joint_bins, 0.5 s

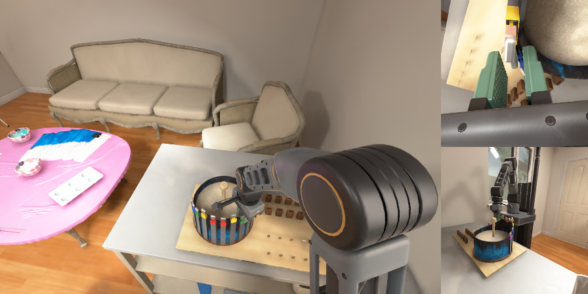R joints -25 18 124 0 38 -104, 391 157 957, 0 0 -100, 77 63 0, 20. Torso joints 538. Base. Camera 23 180 1573, 74 12 -66, 16 -99 0

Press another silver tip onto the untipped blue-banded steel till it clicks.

132 118 128 128 137 126 55 128 128 128 128
